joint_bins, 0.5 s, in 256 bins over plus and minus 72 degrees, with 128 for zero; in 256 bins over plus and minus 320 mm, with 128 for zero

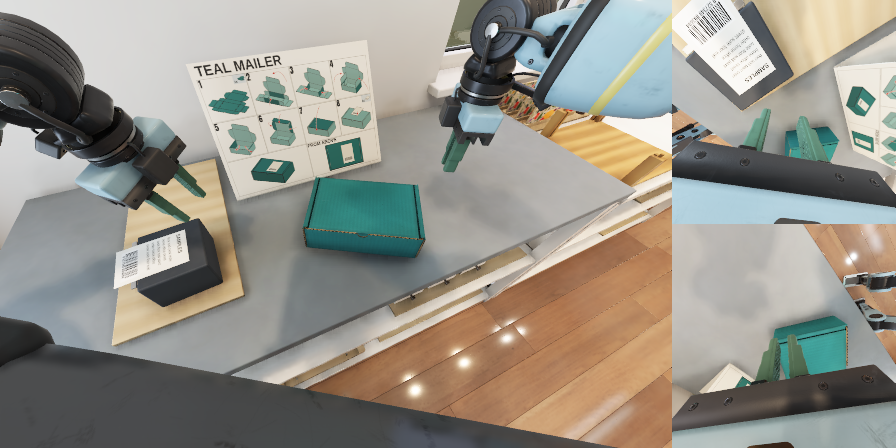R joints 134 22 -99 70 -77 91 -45, 615 -147 162, 0 0 -100, -100 -2 0, 12. L joints 144 70 -101 127 -83 82 -44, 437 290 165, 19 -13 -97, 96 -17 21, 38. Torso joints 357. Base. Head 9 52. Camera 206 12 452, 61 9 -78, 15 -99 0

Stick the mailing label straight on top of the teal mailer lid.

128 128 128 128 128 128 128 28 132 190 129 139 139 117 34 80 129 128 128 128 128 128
